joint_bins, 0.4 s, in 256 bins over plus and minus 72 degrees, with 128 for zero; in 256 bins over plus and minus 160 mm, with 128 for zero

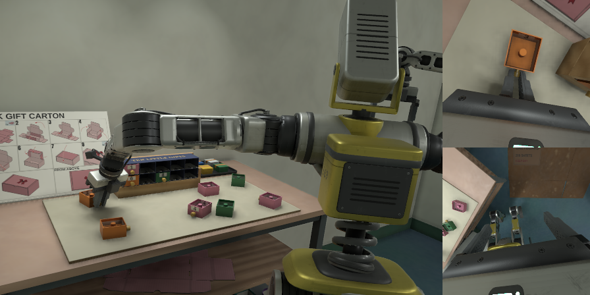R joints 148 46 -116 108 -49 96 -125, 352 -197 342, 0 0 -100, 0 -100 0, 110. L joints 86 119 -109 93 -104 48 -143, 199 698 27, 23 33 -91, 82 -57 0, 12. Torso joints 371. Base. Camera -832 280 490, 97 5 -23, 7 -99 9

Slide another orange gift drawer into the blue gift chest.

128 128 128 129 128 127 128 255 127 141 140 153 122 141 134 0 130 128 128 128
